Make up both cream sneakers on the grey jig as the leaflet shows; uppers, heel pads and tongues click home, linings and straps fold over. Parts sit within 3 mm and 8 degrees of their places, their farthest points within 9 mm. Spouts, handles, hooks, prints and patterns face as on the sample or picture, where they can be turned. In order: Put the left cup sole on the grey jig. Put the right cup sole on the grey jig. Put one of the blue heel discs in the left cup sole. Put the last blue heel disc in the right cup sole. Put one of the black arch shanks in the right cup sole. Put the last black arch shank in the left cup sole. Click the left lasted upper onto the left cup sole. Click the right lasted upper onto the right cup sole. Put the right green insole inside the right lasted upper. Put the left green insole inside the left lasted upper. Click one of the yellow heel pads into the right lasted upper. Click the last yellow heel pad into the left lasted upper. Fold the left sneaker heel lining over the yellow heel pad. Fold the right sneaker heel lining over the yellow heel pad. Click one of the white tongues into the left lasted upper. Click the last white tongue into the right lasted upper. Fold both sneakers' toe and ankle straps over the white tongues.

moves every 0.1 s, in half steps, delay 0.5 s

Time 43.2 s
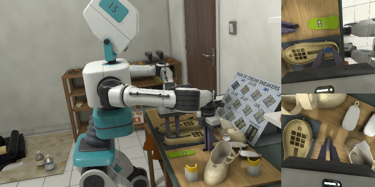C518 R568660504501600500533500406012e533572440 L528654528500600500401500486034e526578603

R500500500500500500497
R500500500500500500497 L499496502
R500500500500500500497 L500472504500498500500
R500498500500500500497 L504448509500492500500
R500498500500500500497 L517456533500470500500
R500500500500500500497 L529476559500450500500
R499502502500500500497 L536490572500440500500e487492567
R499496502500502500497 L538498575500436500500e483494565
R496474504500502500497 L538502577500436500500e479494568
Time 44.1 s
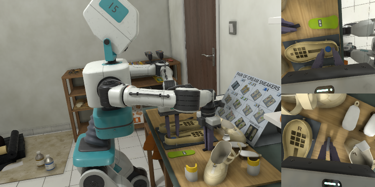C518 R568660504500600500533500406012e533572440 L528650529500600500401500485034e526576603

R487452513500502500497 L538504577500436500500
R467440535500508500497 L538502577502436501500
R447440556500512500497 L538500577500436500500
R433458572499514502497e516470539 L538504577500436500500
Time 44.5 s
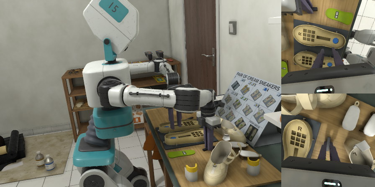C518 R568660504500600500533500405012e533572440 L535645542500600500414500448034e524573614

R426476577499516502497 L538502577500436500500
R427490575500516500497 L538502577500434500500
R436502566502514501497 L538502577500434500500e476494535
R462520541501508503497 L538508575502436501500
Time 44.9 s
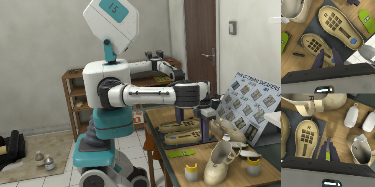C518 R562649510501600500528500404012e533568441 L543645559500600500450500413034e519573628

R488534514502504501505 L537514574502438501500
R499524502 L534524571500442500500
R501508498500500500500 L530528560501450498500
L522526545501464498500
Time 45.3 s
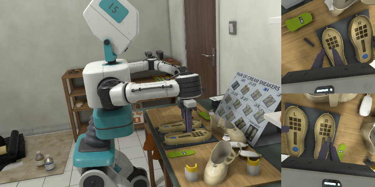C518 R546644526501600500517499401012e537564451 L551646576500600499499499400034e512574639

R500500500 L513520527501478498500
L507510513501488498500
hold
hold
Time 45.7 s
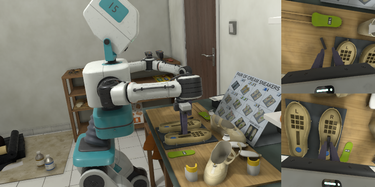C518 R543649530500600500514500401012e539566456 L559650593500600500544500410034e507574646

hold
R500510500 L498514499
R502522501 L497530501499502502500
R502522501 L499534502
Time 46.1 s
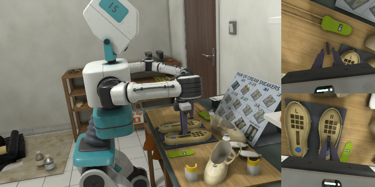C518 R543649530500600500514500401012e539566456 L562653598500600500558500418034e506577647

R500516500 L500526500
R498510499 L499514497
R500506500
hold
hold
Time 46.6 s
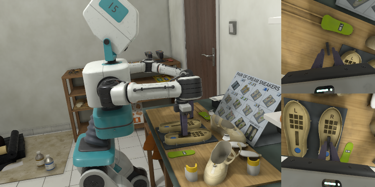C518 R543652530500600500514500401012e539567457 L561657598500600500557500418034e506578647

R500502500500500500510 L500500500501500498476
R500502500500500500506
hold
hold
hold
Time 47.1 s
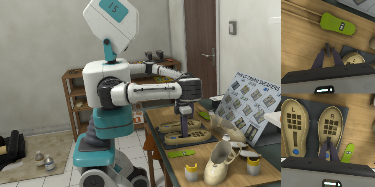C518 R543654530500600500514500401012e539569457 L561660598500600500557500418034e506580647

hold
L502500501499500502497
L502500501499500502497
L500500500500500500497
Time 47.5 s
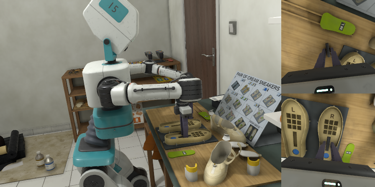C518 R543654530500600500514500401020e539569457 L561660598501600500557500418013e506580647

L498500499500500500497
L500500500500500500497
R500496500 L500496500500500500497
R501474498500504500500 L495472493500504500497e502480501
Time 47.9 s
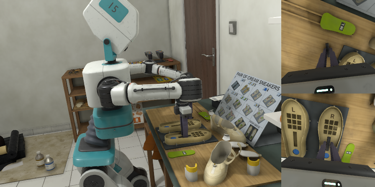C518 R543654530500600500514500401018e539569457 L562660598500600500557500418013e506580647

R504448491500510500500 L487444482500508500497
R513446473500530500500 L467434454500518500497
R523458458500550500540 L446440428502528501497
R528468449500558500540 L436460410502536501497
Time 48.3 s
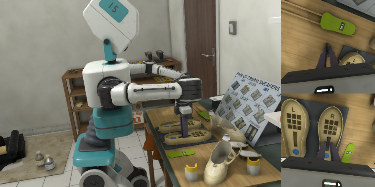C518 R543654530500600500514500401018e539569457 L561660598500600500557500418013e506580647

R529474447500562500540 L430480402500542500497
R528478445500564500540 L431490405499540502497e531492460
R530476445500564500540e479488458 L438500418499534502497
R530476445500564500540e479486462 L461520449499520502497
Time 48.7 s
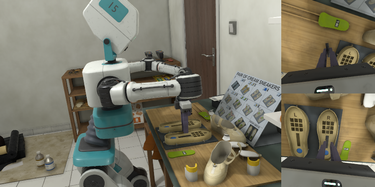C518 R545645527500600500503500400018e538564453 L558650593500600500550500414013e506575647

R530478445499564502539e478486464 L485536481499508502497
R530478445499564502500 L499530497499502502497
R530476445500564500500 L502510501500500500497
R530476445498562499500 L500500500498500499497
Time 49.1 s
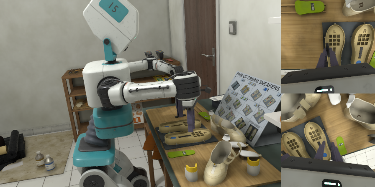C518 R551639515500600500456500410037e534562443 L543644572500600501523500403013e512572640

R530478445498562499500 L500500500498500499497
R531486446500564500500 L501500503500500500497
R530496445500564500500 L500500500500500500497
R530514445500562500500 L500500500500500500497
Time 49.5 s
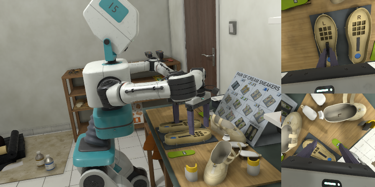C518 R558634503499600500418500442097e528559434 L538649565500600501513501401013e515575636

R529530447498562499500e485504481 L500500500500500500497
R527538451498558499500 L500500500500500500497
R527536455500552500500 L500500500500500500497
R519530467500540500500 L500500500500500500497
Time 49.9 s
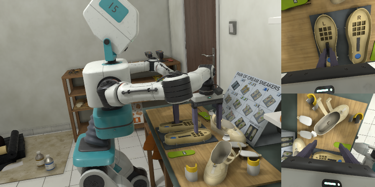C518 R564629492500600500402500482097e524558427 L538649565500600500513500401013e514575636

R511518479498526499500 L500500500500500500497
R505508489498512499500 L500500500500500500497
L500500500500500500497
L500500500500500500497
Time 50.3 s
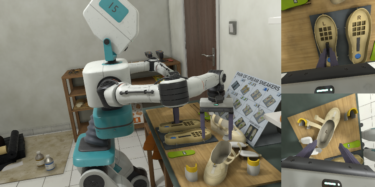C518 R571635479500600500406500535097e521560423 L538649565500600500513500401013e514575636

L500500500500500500497
R500502500 L500502500500500500497
R500518500 L498510499500498500497
R500534500 L498518499500498500497
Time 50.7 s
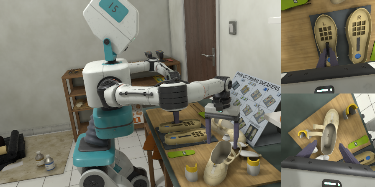C518 R574639474500600500416500555097e520562422 L538649565500600500513500401013e514575636

R501540503 L498520499500500500497
R499538502 L500516500500500500497
R500536500 L500510500500500500497
R501530498 L500504500500500500497
R500516500 L500502500500500500497
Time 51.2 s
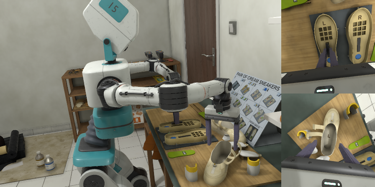C518 R574642474500600500416500555097e520563422 L538651565500600500514500401013e514575636

R500504500 L500502500500500500505
hold
R500500500500500500465 L500500500500500500510
L500500500500500500506
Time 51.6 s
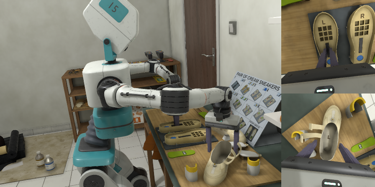C518 R574649474500600500416500555097e521566423 L537654565500600500514500401013e514577636

hold
hold
hold
hold
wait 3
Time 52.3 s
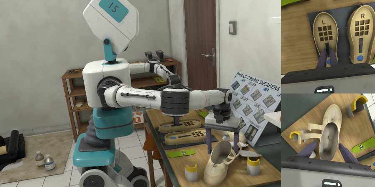C518 R574652474500600500416500555097e521567423 L537654565500600500514500401012e514577636

hold
R496474509500494500500 L500472504500504500500
R489448521500484500500 L500446513500510500500
R478444549500466500500 L503448544500528500500
R465454574500446500500e519476525 L504464572500548500540
R459456587500436500500e525474535 L506476586500558500540
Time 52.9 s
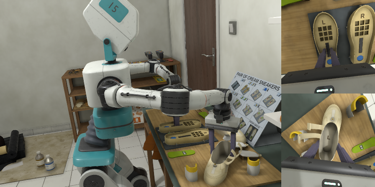C518 R574652474500600500416500555072e521567423 L537654565500600500514500401018e514577636

R457454590500434500500e527474540 L506480590502562501540
R456454592501434503500e529476546 L505480592502566501540
R455454594501432503500e529474553 L504482594500566500540
R455454594500432500500e529476557 L504482594500566500532
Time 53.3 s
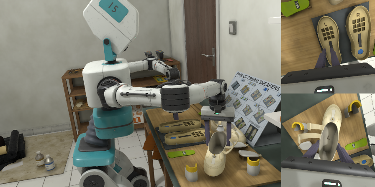C518 R571643479500600500409500542072e522564424 L538645570500600500503500400018e512573640

R456456592500434500500e529478564 L506482590502564501500
R456456592502434501500 L507484584502558501500
R456454592500432500500 L504486573502552501500
R456454592500432500500 L503488553503538499500
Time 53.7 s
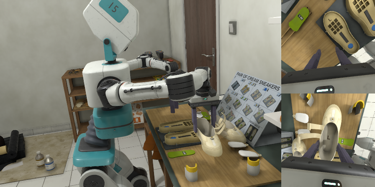C518 R562633499500600500400500493072e528558433 L539640590500600500457500410064e499570654

R456456592500434500500 L503492535501524498500
R457468590502434501500 L503498517500512500500
R458488589502436501500
R462536584500440500500e509514581 L500500500
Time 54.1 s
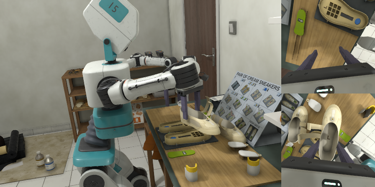C518 R552623520500600500418500443072e534553447 L540636610500600499420499440096e487569663

R467578575500446500500
R469588567502452501500
R473580558503458499500
R482564540503470499500
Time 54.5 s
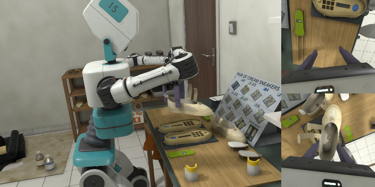C518 R540613543500600500463500407072e538549466 L541635618500600500409500458096e482569665

R489548521501484498500
R496526507
hold
R500500500502500501500
